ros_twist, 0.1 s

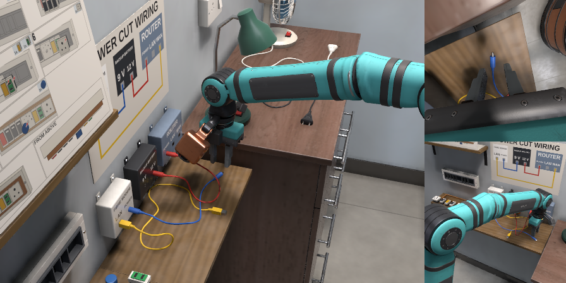R 712 -147 62, 0 4 -100, -100 9 0, 32. Base. Camera 311 924 921, 30 -76 -57, -93 -37 0

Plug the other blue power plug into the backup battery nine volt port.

twist: {linear: {x: 0.010, y: 0.007, z: -0.110}, angular: {x: 0.00, y: 0.00, z: 0.00}}
gripper: {position: 0.032}
cmd_vel: {linear: {x: 0.000, y: 0.000}, angular: {z: 0.00}}
